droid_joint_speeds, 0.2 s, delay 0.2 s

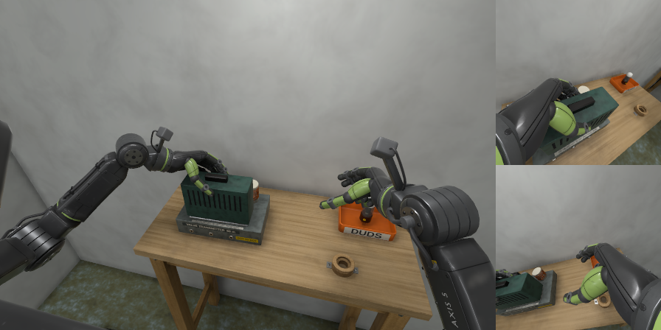R joints 21 57 10 122 -112 74 -110, 481 -296 1072, 32 70 -64, 91 -42 -1, 80, tips 15 -1 125, 24 95 126, 7 94 126, -10 40 66, -22 39 60. L joints 52 23 -38 98 59 -69 54, 544 -5 998, -12 -69 -71, -98 18 0, 60, tips 16 -9 125, 21 -85 125, 4 -83 125, -12 -81 122, -28 -85 110. Torso joints 386. Base. Camera 31 -229 1443, 79 21 -58, 24 -97 -3

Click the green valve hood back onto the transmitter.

[0.00, 0.00, -0.01, -0.01, 0.00, 0.00, 0.00, 0.17, 0.000, 0.000, 0.000, 0.000, 0.000, 0.000, 0.000, 0.000, 0.000, 0.000, 0.000, 0.000, 0.000, 0.000, 0.000, -0.11, 0.01, -0.02, -0.02, -0.04, 0.10, -0.06, 0.53, 0.000, 0.000, 0.000, 0.000, 0.000, 0.000, 0.000, 0.000, 0.000, 0.000, 0.000, 0.000, 0.000, 0.000, 0.000, 0.000, 0.000, 0.000, 0.00]
